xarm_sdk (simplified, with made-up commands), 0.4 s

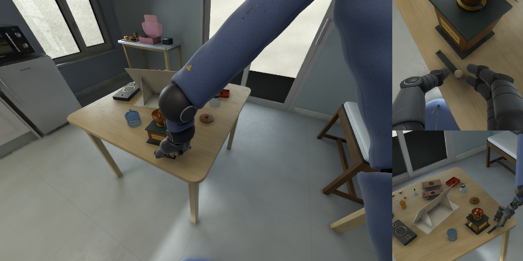R 556 91 54, 44 23 -87, 45 -89 -1, 37, tips 0 -30 176, 15 29 178, -15 30 178. Base. Camera 138 -4 555, 74 -2 -68, -3 -100 0
arm.set_servo_cartesian([555.6, 91.1, 54.0, -179.6, -30.1, 26.9])
arm.set_gripper_position(205)
arm.move_thumb(0.0, -29.9, 176.5)
arm.move_index(15.2, 29.1, 178.0)
arm.move_middle(-15.2, 29.7, 177.7)
base.move(0.0, 0.0, 0.0)

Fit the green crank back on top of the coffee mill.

arm.set_servo_cartesian([555.8, 91.5, 31.9, -179.6, -30.1, 26.8])
arm.set_gripper_position(151)
arm.move_thumb(0.0, -26.1, 175.9)
arm.move_index(15.2, 25.7, 177.5)
arm.move_middle(-15.2, 26.4, 177.3)
